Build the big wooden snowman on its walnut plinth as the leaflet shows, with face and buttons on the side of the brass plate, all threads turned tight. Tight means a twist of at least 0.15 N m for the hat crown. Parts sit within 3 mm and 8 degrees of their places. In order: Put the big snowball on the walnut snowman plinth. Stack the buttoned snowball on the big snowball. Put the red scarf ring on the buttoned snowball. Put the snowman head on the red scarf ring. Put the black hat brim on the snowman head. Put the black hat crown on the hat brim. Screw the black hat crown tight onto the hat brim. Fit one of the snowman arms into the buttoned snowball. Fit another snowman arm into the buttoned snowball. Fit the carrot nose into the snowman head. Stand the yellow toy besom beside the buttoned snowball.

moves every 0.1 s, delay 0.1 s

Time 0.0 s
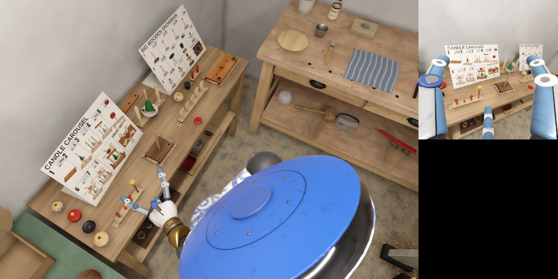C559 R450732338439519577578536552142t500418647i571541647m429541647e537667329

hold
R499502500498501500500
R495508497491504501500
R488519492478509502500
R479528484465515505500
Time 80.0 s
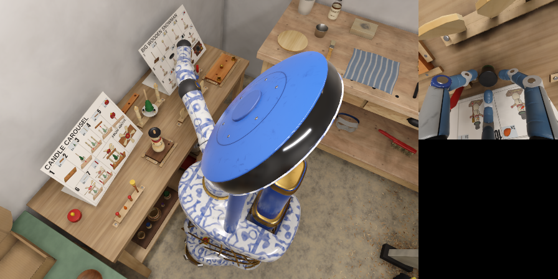C559 R467812528499600500402499481041t500471646i525514645m477514645e480735449

R500507500t500498501i502501501m496502501e497506501
R501505500i502501501
R500503500
R500501500
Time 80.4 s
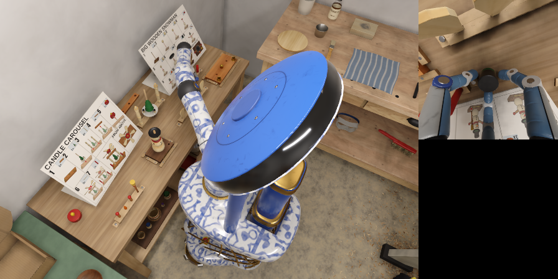C559 R467815528499600500402499481045t500469647i526515646m474515646e479737449

hold
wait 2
Rt500506500i495497500m504497500
Rt500512500i490494500m509495500
Rt500511500i490494500m510494500
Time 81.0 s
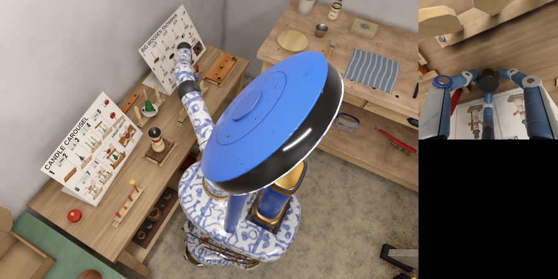C559 R467815528499600500402499481040t500473647i524514647m475514646e479737449

Rt500506500i495497500m504498500
Rt500504498i496497498m504498498
Rt500509495i489494494m510494494
Rt500513494i484490491m516491492
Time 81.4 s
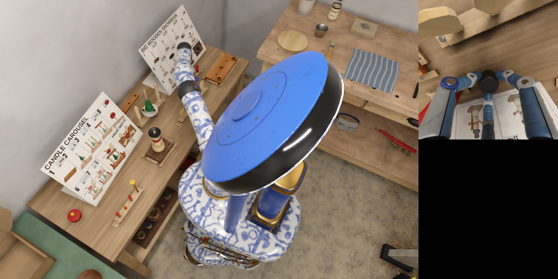C559 R467815528499600500402499481032t500478648i521512648m478513647e479737449

Rt500514494i483490491m516490492
hold
hold
R500499500
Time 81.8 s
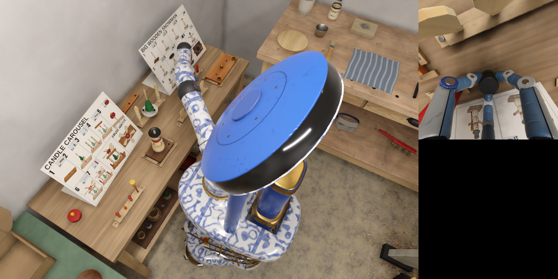C559 R467815528499600500402499481029t500478647i520511647m479512646e479737449

R500496500
R500491499500499500500
R499485496500498500500
R495479484500493499500
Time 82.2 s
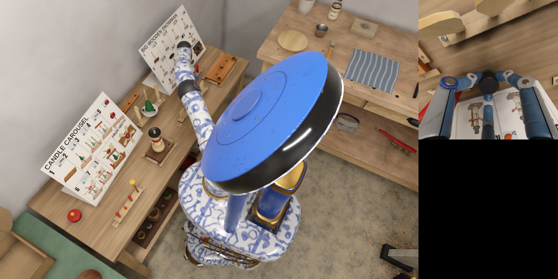C559 R467812528499600500402499480029t500478647i520512647m479512646e479736449

R491475471500487499500
R487473456500481500500
R485473446500477500500e477445456
R483473442499475499500
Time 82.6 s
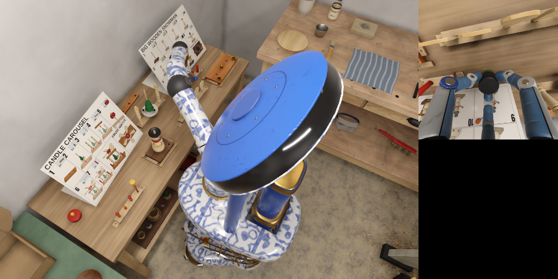C559 R462801511499600501411499455029t500478647i519512647m479512646e469712433

R483474442499475499500
R484474442499474499500
R484474441499474499500
R483474442499474499500e508464454
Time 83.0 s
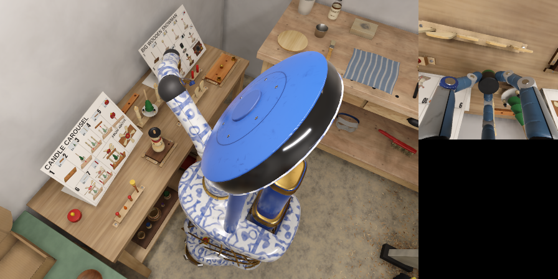C559 R456791489499600502431500428029t500478647i519512647m479512646e468696417

R483474442499475499500
R483474442499475499500
R484474442499474499500
R484474442499474499500
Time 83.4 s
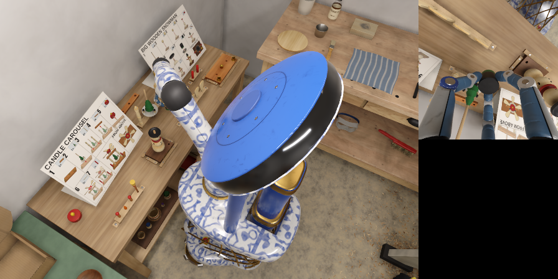C559 R449780463499600502462501407029t500478647i519512647m479512646e475681398

R483473443499475499500
R483474443499475499500
R484476444499475499500
R486483452499479499500
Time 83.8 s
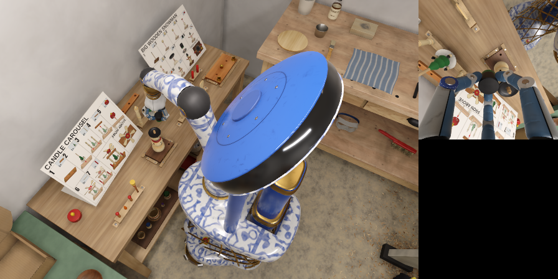C559 R441768436499600502504502400029t500478647i519512647m479512646e493670382

R489491463499484499500
R493498480499490500500
R498501492
R500502498
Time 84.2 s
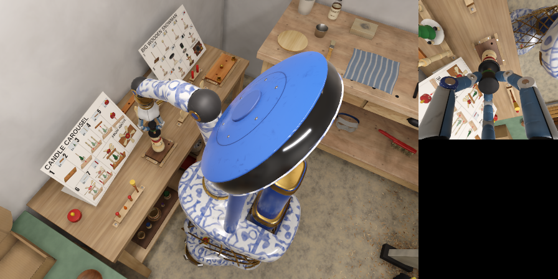C559 R439766425499600501520501402029t500478647i519512647m479512646e498669380

R499502500499500500500
hold
R500500500
hold
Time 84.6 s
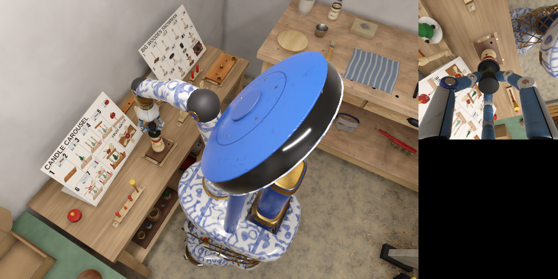C559 R438766425499600500520500402029t500478647i519512647m479512646e497669380

hold
hold
hold
R501501500m516492492
R501504501
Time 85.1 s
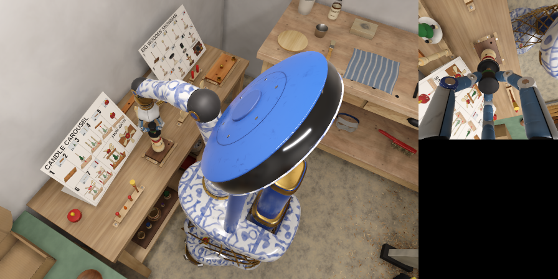C559 R439767425499600500520500402029t500479647i520512647m479512646e497669380

R501506501500500499500
R501507500
R501508500
R501508500
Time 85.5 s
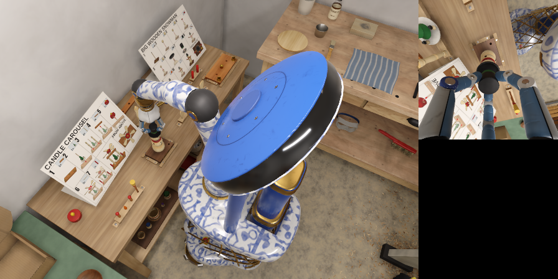C559 R439770425500600500520500402029t500479647i520511647m480512646e495669380

R500508500
R500505500
R500502500
hold
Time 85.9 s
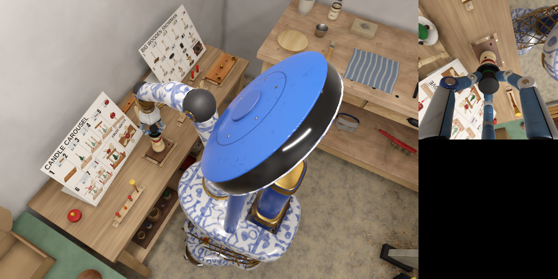C559 R439772425500600500520500402029t500479647i520511646m480512646e494670380

hold
R500500500500512500500
R500501500500534501500
R500501500500549501500
R500500500500554500500
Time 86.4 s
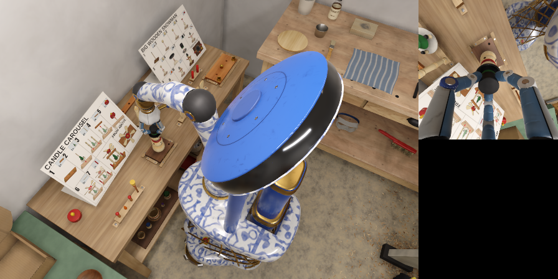C559 R439772425500600500497500400029t500479647i520511646m480512646e494670380

R500501500500554500500m515490493
R500501501500554500500
R500501501500555500500
R500501501500555500500
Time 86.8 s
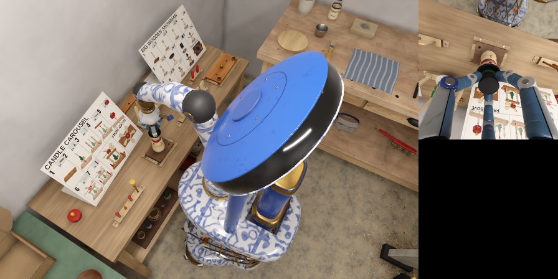C559 R439772425500600500419500442029t500479647i520511646m480512646e493670379

R500500501500554501500
R500501501500554501500
R500501501500554500500
R500501501500554500500
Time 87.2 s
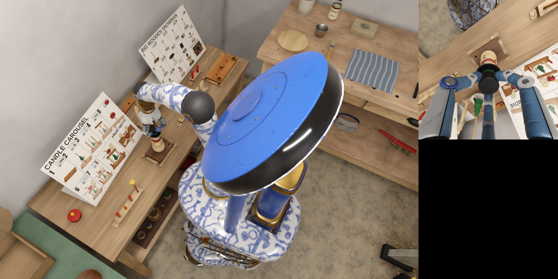C559 R439772425500600500400500509029t500479647i520511646m480512646e493670379

R500501501500555500500
R500501501500555500500
R500501501500554500500
R500501501500554500500
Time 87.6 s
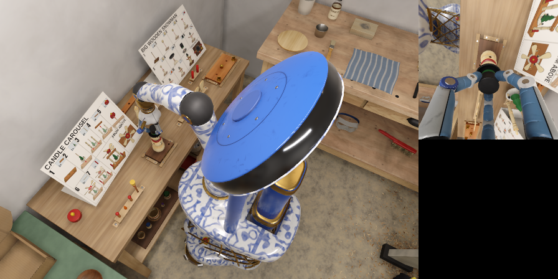C559 R439772425500600500439500579029t500479647i520511646m480512646e492670378

R500501501500554500500
R501501501500554500500i482492491m514490493
R501501501500555500500
R501501500500555500500
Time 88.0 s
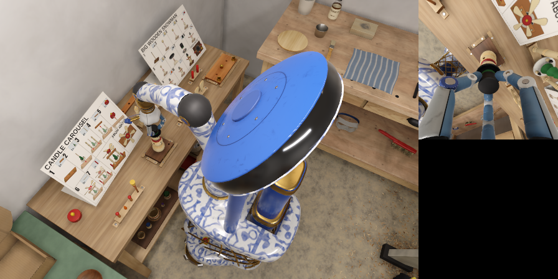C559 R439772425499600500525500597029t500479647i520511646m480512646e490670376

R501501500500554499500
R501501500500554499500
R500501501500554500500
R501501501500555500500
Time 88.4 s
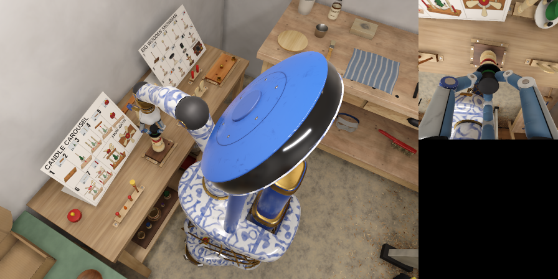C559 R439772425500600500588500548029t500478647i519511646m479511646e488671373

R501501500500555500500
R501501500500554499500
R501500500500542499500
R500500500500520500500i484491492
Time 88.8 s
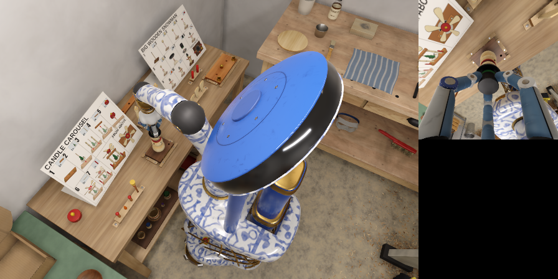C559 R439772425500600500596500471029t500478647i519512646m479511646e485672369

R500500500500505500500
hold
hold
R501500500500499500500t500507497i492495497m508496497
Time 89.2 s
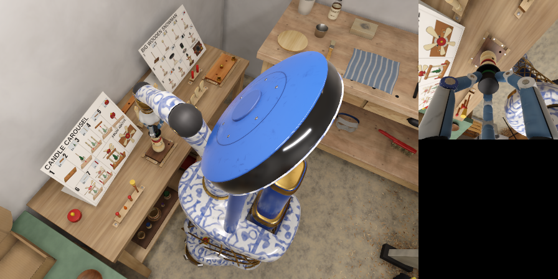C559 R439773425500600500592500461029t500478647i519512646m479511646e484672369

R501500500500497500500t500501500i499500500m501500500
R500500500500494500500t500499500i501500500m499500500
R500501500500489500500t500499500i501501500m499501500
R500501500500474500500t500498500i502501500m499501500
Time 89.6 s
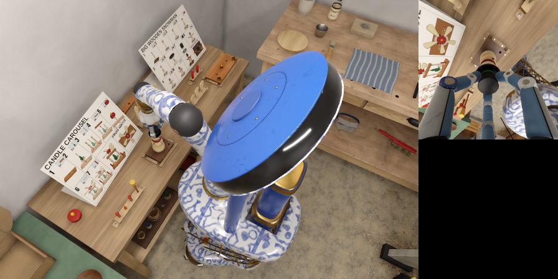C559 R439772425500600500594500465032t500477647i520513647m477512647e485672369

R500500500500457500500t500498500i502501500m498502500
R500499500500449500500t500495499i504501500m497502500
R500499500500448500500m499501500
R500499500500449500500m500501500
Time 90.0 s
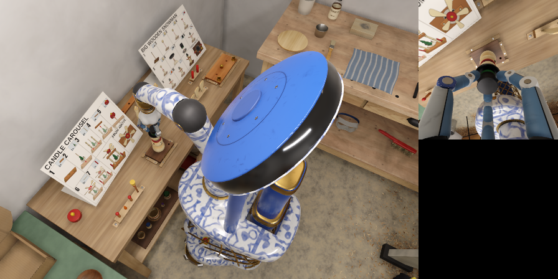C559 R439773425500600500595500530040t500472647i523514647m475514647e488671374

R500500500500449500500
R500500500500448500500
R500499500500448500500t500501500
R500499500500448500500
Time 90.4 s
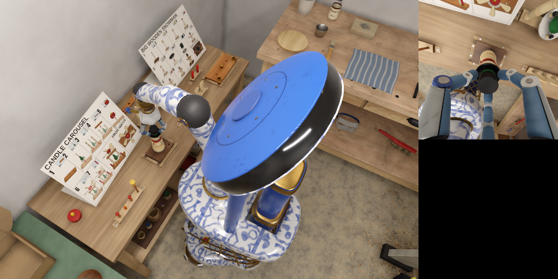C559 R439773425500600500556500583042t500470646i524514647m475514647e490670376

R500500500500448500500
R500500500500449500500
R500500500500449500500
R500500500500448500500
